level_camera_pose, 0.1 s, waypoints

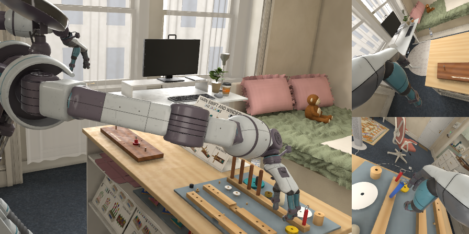R 426 686 1182, -1 100 0, 35 1 -94, 50, tips 21 23 153, 34 93 155, 9 93 154. L -502 374 2027, 0 100 0, -38 0 -93, 119, tips 21 14 152, 30 -130 154, 6 -130 154. Base. Camera 755, 2 29 96, 100 -7 0
R606671545499600500535501406050t500500500i500500500m500500500 L375593757500600500462500407119t500500500i500500500m500500500 B500500500

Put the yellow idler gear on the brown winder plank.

R614675537500600500529500404051 B500500499
